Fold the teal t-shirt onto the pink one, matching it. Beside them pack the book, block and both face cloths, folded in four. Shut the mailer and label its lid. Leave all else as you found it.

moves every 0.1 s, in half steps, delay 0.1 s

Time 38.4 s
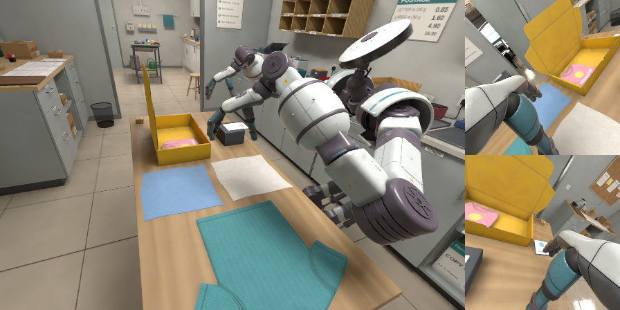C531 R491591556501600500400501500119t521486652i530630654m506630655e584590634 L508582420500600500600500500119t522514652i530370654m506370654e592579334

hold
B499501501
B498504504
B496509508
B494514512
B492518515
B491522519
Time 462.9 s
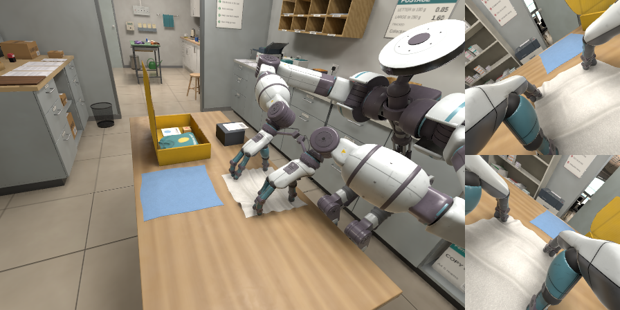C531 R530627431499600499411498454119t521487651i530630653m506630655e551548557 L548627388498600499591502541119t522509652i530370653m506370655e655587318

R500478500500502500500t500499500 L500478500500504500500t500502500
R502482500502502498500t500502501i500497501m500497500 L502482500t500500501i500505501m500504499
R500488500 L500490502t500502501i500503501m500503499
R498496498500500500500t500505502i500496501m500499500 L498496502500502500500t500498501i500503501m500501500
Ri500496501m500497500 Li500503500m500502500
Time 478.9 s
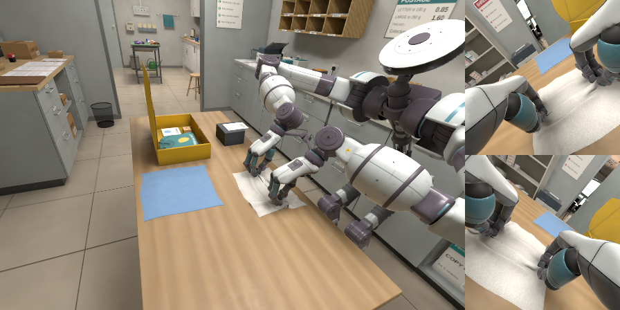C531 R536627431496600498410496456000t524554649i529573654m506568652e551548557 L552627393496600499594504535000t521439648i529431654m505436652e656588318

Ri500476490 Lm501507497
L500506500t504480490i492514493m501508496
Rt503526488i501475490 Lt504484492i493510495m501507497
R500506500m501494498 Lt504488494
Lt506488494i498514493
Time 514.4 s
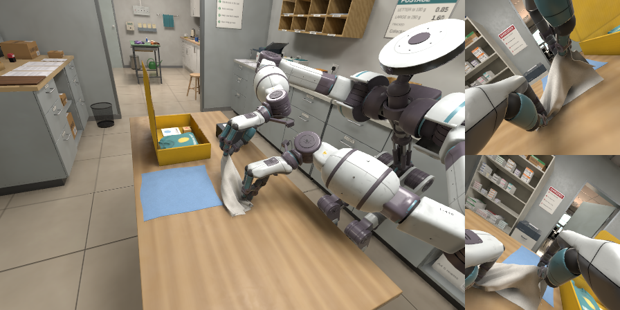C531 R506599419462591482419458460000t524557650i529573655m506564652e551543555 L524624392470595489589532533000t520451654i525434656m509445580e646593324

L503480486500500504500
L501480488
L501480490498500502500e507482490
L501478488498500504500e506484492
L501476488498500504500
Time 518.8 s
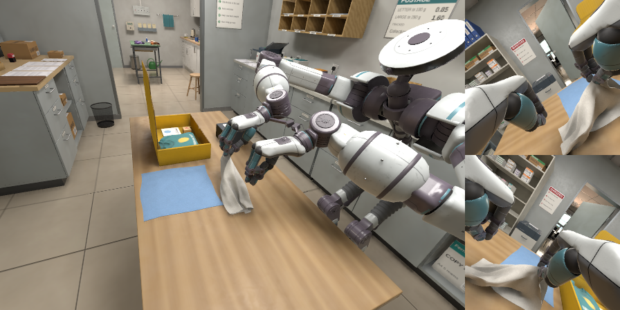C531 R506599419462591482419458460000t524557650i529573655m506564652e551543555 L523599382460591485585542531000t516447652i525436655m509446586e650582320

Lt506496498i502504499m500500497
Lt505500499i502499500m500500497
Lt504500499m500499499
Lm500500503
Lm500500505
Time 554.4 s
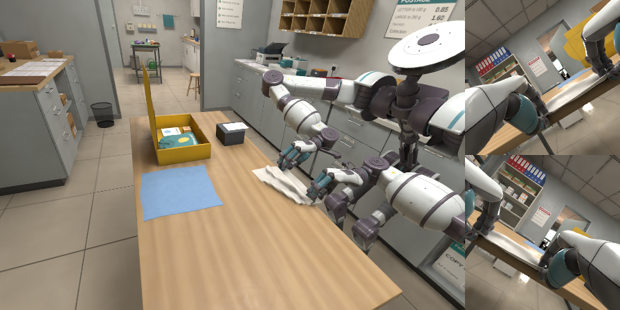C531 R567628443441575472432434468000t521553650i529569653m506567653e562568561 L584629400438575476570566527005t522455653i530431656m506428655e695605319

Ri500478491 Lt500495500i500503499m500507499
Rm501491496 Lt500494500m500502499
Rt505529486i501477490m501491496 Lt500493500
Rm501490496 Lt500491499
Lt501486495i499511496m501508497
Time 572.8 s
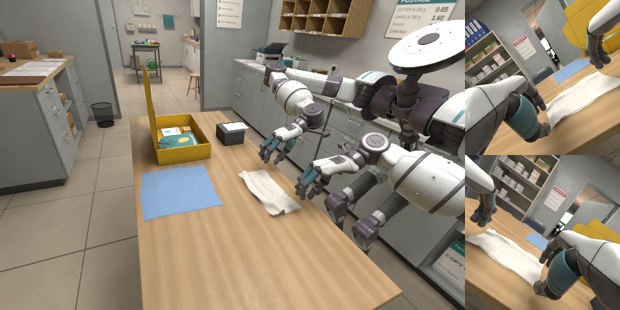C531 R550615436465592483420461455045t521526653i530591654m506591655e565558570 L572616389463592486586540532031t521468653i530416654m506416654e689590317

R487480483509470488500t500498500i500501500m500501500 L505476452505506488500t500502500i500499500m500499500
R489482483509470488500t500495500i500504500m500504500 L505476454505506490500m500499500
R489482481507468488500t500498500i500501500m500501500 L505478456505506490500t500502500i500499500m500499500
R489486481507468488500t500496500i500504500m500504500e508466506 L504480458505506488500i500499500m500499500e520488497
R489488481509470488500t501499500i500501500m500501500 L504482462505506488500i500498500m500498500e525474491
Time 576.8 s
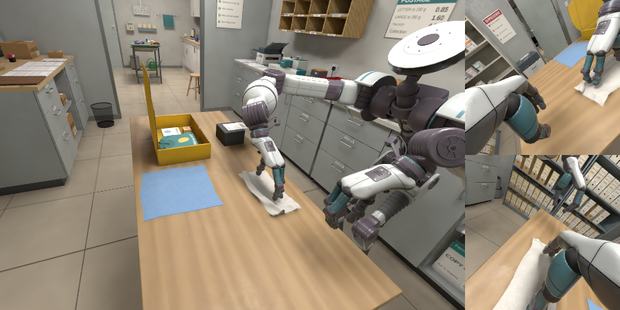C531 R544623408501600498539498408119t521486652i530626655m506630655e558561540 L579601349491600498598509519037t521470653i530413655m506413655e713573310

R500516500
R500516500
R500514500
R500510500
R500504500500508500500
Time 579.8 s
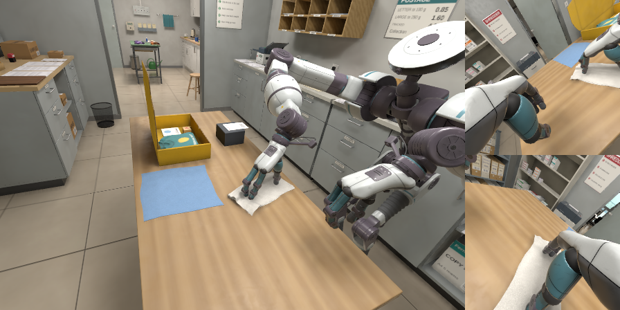C531 R540627406499600499422498437119t522488652i530626655m506630655e561538535 L579601349491600498598509519037t521470653i530413655m506413655e713573310

R498504500502530500500t500503501m500499500e500496472
R498504500502530500500
R500504500502524500500
Rt501502500
Rm499500500
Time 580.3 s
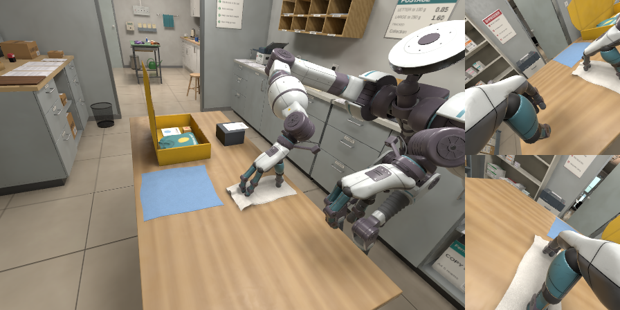C531 R539627406499600499408498460118t521490652i530626655m506630655e560538529 L579601349491600498598509519037t521470653i530413655m506413655e713572310

Rt502501500
Rm499499500
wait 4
Rm500499500
Rt502501500
hold
hold
hold
Rt501502501
hold
hold
Rt500501500
Rm501499501
hold
hold
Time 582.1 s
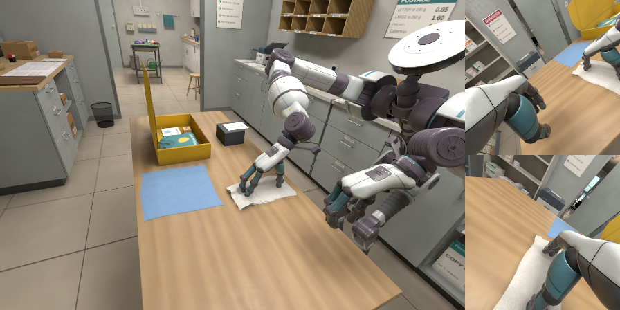C531 R539627406499600500408499461117t523491652i530627654m506630654e560538528 L579601349491600498598509519037t521470653i530413655m506413655e713572310

hold
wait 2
R502488500498500502500t500505501i500499500m500495500e504486500
R504474502498500504500m500494500
R508470502498500506500t499501502i500502500m500498500
R510474505498500506500i500501499m500497500
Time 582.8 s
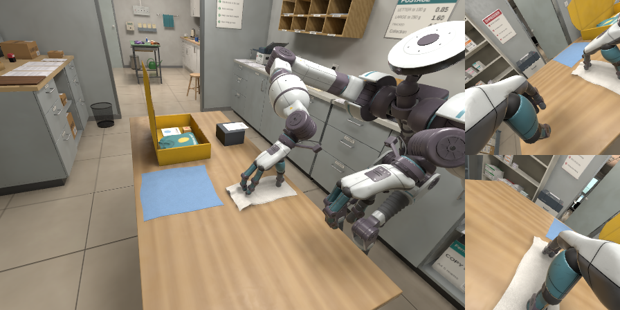C531 R540625406497600499408496461109t523494652i529622656m506626655e561535529 L579601349491600498598509519037t521470653i530413655m506413655e713573310

R514484507498500508500t499499500m500498500
R518490507496500508500i500501500m500499500
R524496509496500508500t500503500i500498500m500497500
R529496512498500508500t500504500i500496500m500496500e504488504
R533496514498500508500t500504500m500496500
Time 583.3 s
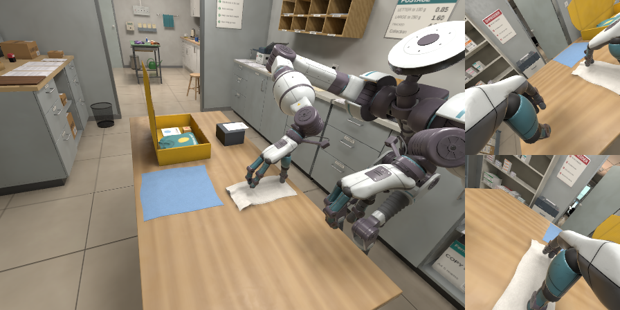C531 R543620407490599495408489461110t521493653i530625655m506624655e562534531 L579601349491600498598509519037t521470653i530413655m506413655e713573310

R537496516498500508500t500503500i500497500m500496500
R537498518498500508500t500503500i500497500m500496500
R539498516498500508500t500505500i500495500m500494500
R539500514498500508500t500507500i500493500e502492498
R537500514498500508500t500504500i500491500m500495500
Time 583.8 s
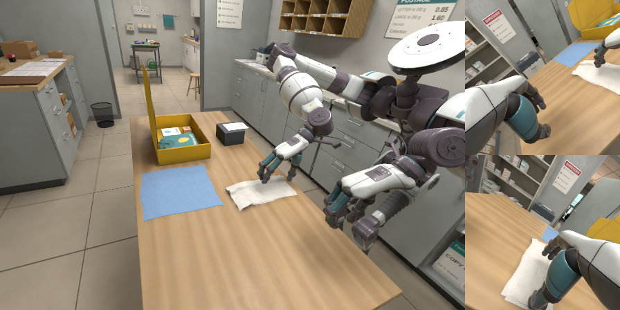C531 R552619412482598492410481462097t522500654i529618655m506617655e562532534 L579601349491600498598509519037t521470653i530413655m506413655e713573310

R533500514498500508500t500505500i500490500m500495500
R529502512498500508500i501497500m500495500
R524504509498500506500i501497500m500495500
R520506509498500504500t500502500i500497500m500495500e500500496
R520508509t500502500m500495500e500500496
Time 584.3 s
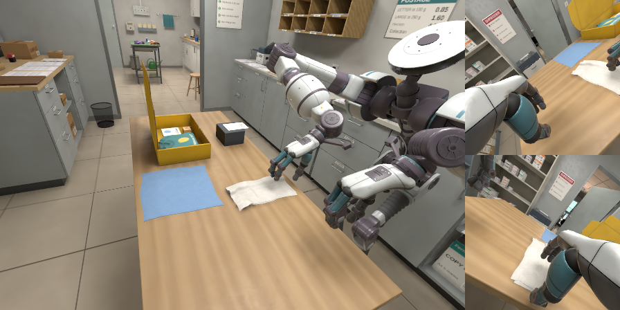C531 R561619415474596489412472463079t522508654i530606655m506608655e562532533 L579601349491600498598509519037t521470653i530413655m506413655e713573310

R520510507500500502500t500503500i500497500m499495500e498504494
R520516507500500502500i500497500e499504490
R516518507500500504500t500503500i500497500m500497500e496508492
R512516505t500503500e496512492
R508516504500500502500t500503500i500498500m500498500e496514494
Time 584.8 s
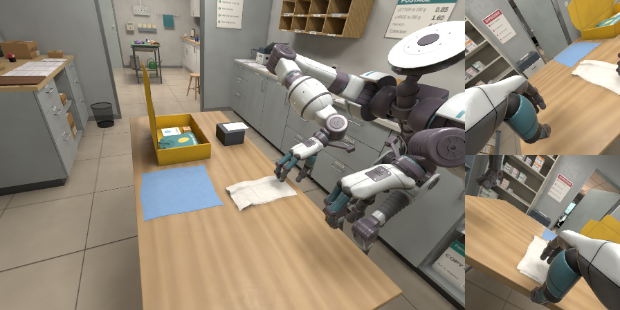C531 R566622417472595488412469463069t522511654i530601655m506601655e562534532 L579601349491600498598509519037t521470653i530413655m506413655e713573310

R504516502t500504500e496508498
R502516502t500504500i500498500
R502518500500500498500t500502499i500498499m500498499
R502518500t500508499i500493499m500495499
R500518500502500498500t499502500i500499500m500499500
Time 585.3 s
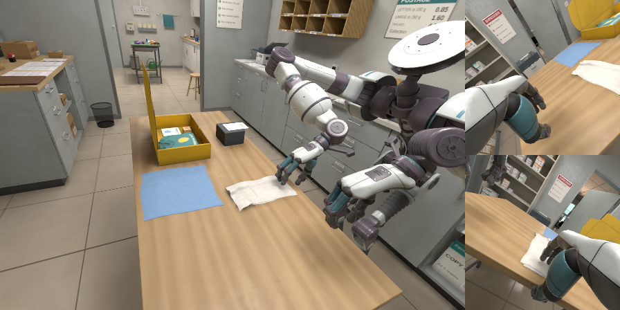C531 R568626418471595488413469463062t522516654i530599655m506599655e561537530 L579601349491600498598509519037t521470653i530413655m506413655e713573310

R500518500
R500512500t500498500i500503500
hold
hold
hold
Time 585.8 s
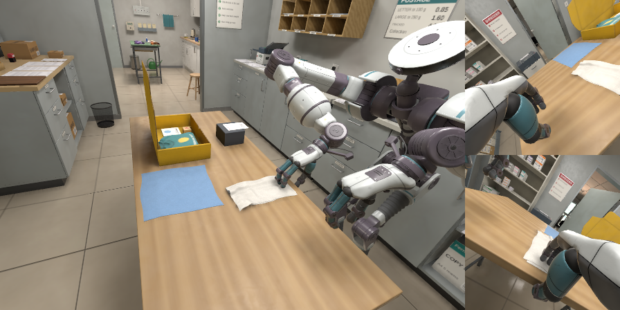C531 R568630418472595489412470463059t521518653i530598654m506598654e560539530 L579601349491600498598509519037t521470653i530413655m506413655e713573310

R500502500500500498500
R502504500498500500500t500503500i500497500m500497500
R504504502498500504500t500508500i500496500m500498500e500498494
R506502504498500506500t500501500i500499500m500499500
R508502502498500506500t500502500i500497500m500500501
R508502502498500506500t500503500i500495500m500501500
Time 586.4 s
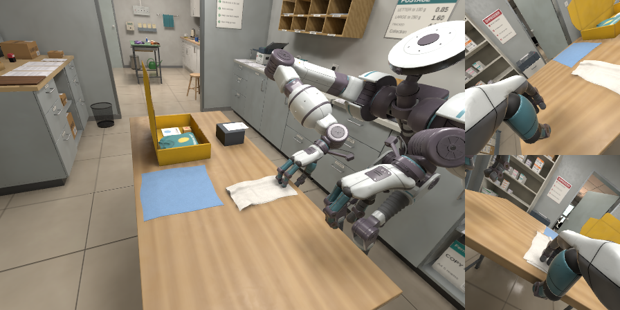C531 R568630418469594487413467463052t522523653i530595654m506597654e560539529 L579601349491600498598509519037t521470653i530413655m506413655e713573310

R508502502498500508500
R508502502496500508500t500504500i500495500
R508502502496500508500t500503500i500495500
R506502504495500510500t500503500i500495500
R506502504495500510500t500503500i500495500
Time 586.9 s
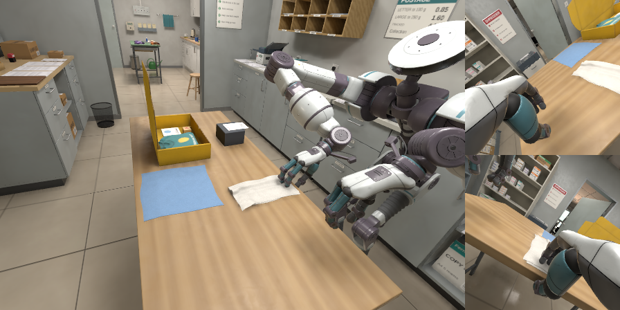C531 R570630419462591484416459464045t522527653i530588655m506598654e560541527 L579601349491600498598509519037t521470653i530413655m506413655e713573310

R508502502497500510500t500503500i500495500e499502484
R508502502497500510500t500503500i500495500e501498478
R506502502495500512500t499503500i500495500
R506502502495500514500t499503500i500496500
R506504504495502514500t500503500i500496500
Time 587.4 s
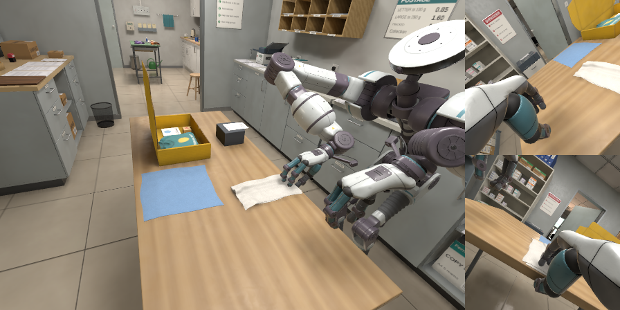C531 R572630420453586480421449466038t521532653i530582655m506598654e559542523 L579601349491600498598509519037t521470653i530413655m506413655e713572310

R508504502495502512500t500503500
R508504502495500512500t500503500i500496499
R508504502495500514500t500503500e499512476
R508502502495500512500t500503500i500495500e501506474
R508502502495500510500t500503500i500496500
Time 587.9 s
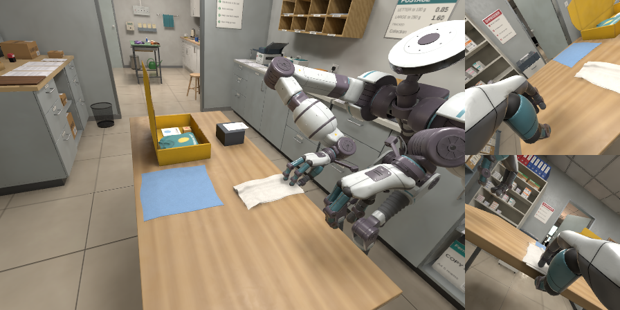C531 R573630420444579476427439469032t521536653i530578654m505598654e559546517 L579601349491600498598509519037t521470653i530413655m506413655e713572310

R506500502498500506500t500503500i500494500
R504498502498500506500t500503500
R506498502t500503500i500494499
R506498502500500502500t500503500
R504496502500500502500t500503500i500493499
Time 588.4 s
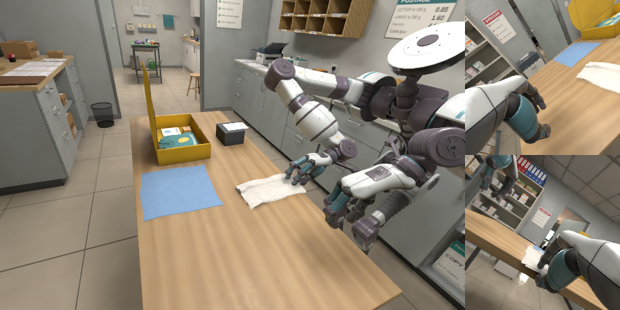C531 R575630421439575474431433471024t522541653i530572655m506598654e559548514 L579601349491600498598509519037t521470653i530413655m506413655e713573310

R504496502t500503500i500494500
R502498502500500502500t499503500i500495500
Rt499503500i500494499
Rt500504500i500493499
Rt500504500i500495499
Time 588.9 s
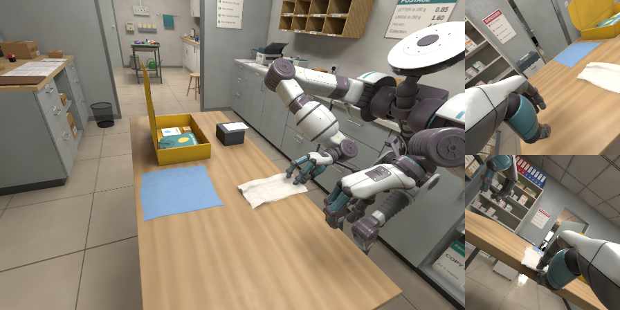C531 R575629421438574473432432471018t521544653i530567655m506598654e559548513 L579601349491600498598509519037t521470653i530413655m506413655e713573310

Rt500505500i500498499
R500502498t500506499
Rt500507499
Rt500506499
hold
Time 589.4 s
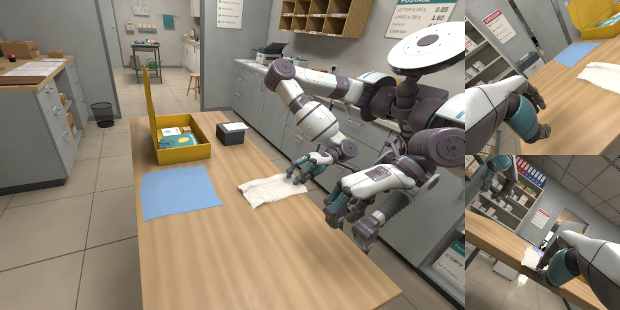C531 R576629421438574474432432471014t521549654i530569656m506598654e559548513 L579601349491600498598509519037t521470653i530413655m506413655e713573310

Rt501506499i499495498
Rt502517494i499485495m500495499
R498500500t504528488i499478491m501491498
R496500500500500502500
R494500498t503520492i498482493m500494500
R494500496t503504497i497493496m500490501
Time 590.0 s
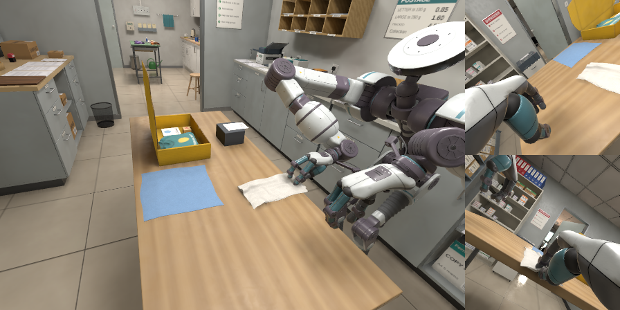C531 R575628421437573473433432471003t519556652i533568656m506590652e559547513 L579601349491600498598509519037t521470653i530413655m506413655e713573310

R492500498498500502500t503487501i498507499m500489502e502496496
R490500497t504487502i498506499m500487501
R490500497500500502500t505484503i498507499m500494500
R492502498t503488502i499503500m500497500
R492502496500500498500t502488501i500504500m500503500
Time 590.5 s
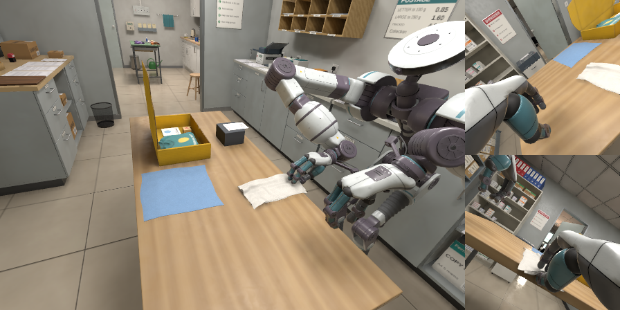C531 R574628421436572473434431472013t522541653i529575654m506575654e559547513 L579601349491600498598509519037t521470653i530413655m506413655e713573310

R492504496502500492500t500494500i500501500m500502500
R494504498507500486500t499498500i500504500m500504500
R496504500507500482500t499503499i500502500e501488524
R498502500507500482500i500502500
R498502498507500482500t499502500m500499500
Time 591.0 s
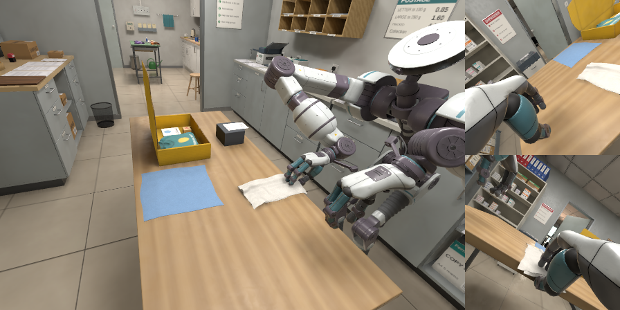C531 R572630420444579477427439469023t522535653i530579654m506579654e559545517 L579601349491600498598509519037t521470653i530413655m506413655e713573310

R502504500502500492500m500499500
R504504502498500506500t500510498i500494499m500496499
R508504502495500514500t502523493i500485496m500492497e499510476
R508504504493500516500t504534487i500478492m500487495e499510474
R508504504493500512500t503525490i500484494e501508476
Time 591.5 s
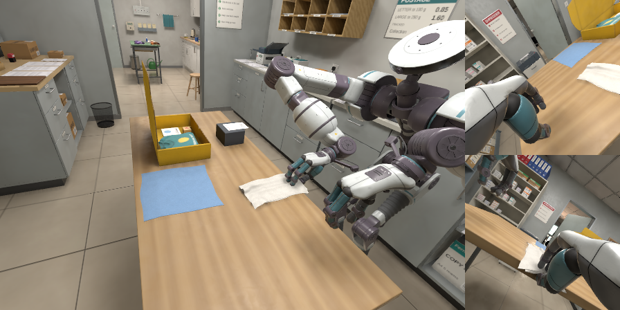C531 R573630420444580477427440469011t522544652i530574653m506577654e559546517 L579601349491600498598509519037t521470653i530413655m506413655e714572310

R504504502496500508500t502515495i500490497m500495499e501510484
R500504500498500506500t501509497i499493498m500498500
R502504500500500506500t501506499i499495499m500499501
R500502500500500506500t500502500i499496500
R498498500498500506500t500499501i500498500m500500501
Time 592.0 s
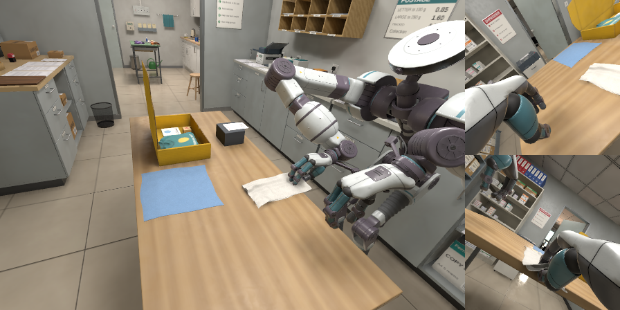C531 R575629421438574474432432471000t522552650i530570653m506570653e559547513 L579601349491600498598509519037t521470653i530413655m506413655e713572310

R498496500498500506500t500498501i500499500m500501501
R498496500498500506500t500496501i500502500m500502501
Rt500493502i500504501m500504501
Rt499495502m500501501
R502500502500500498500t500498501
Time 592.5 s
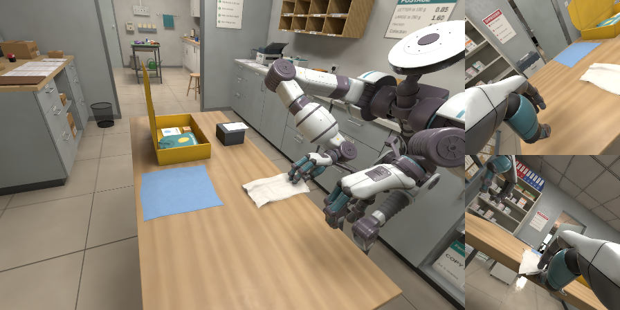C531 R574628421435571472435429472007t522545653i530572654m506573654e559548512 L579601349491600498598509519037t521470653i530413655m506413655e713572310

R506500502t501506498i500497499m500497499
R506500502502500498500t500501500i500501500m500499500
R504500500502500498500t500503500i500498500m500497500
R502500500i500498501m500496501
Rt500503500m500495500
